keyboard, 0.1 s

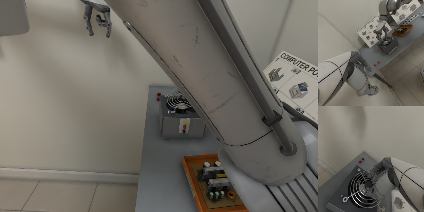R 103 300 613, 2 100 6, -6 -6 100, 28, tips 15 30 133, 25 76 135, 6 72 134, -11 44 70. L -225 166 831, 0 100 0, -100 0 9, 31, tips 13 -18 134, 16 -84 136, 7 -47 80, -11 -43 71. Base. Camera 438, 3 50 86, 100 -7 0

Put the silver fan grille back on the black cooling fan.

R> f2 x7 thumb 0 -6 1 middle 0 2 0 ring 0 0 2 L> x1
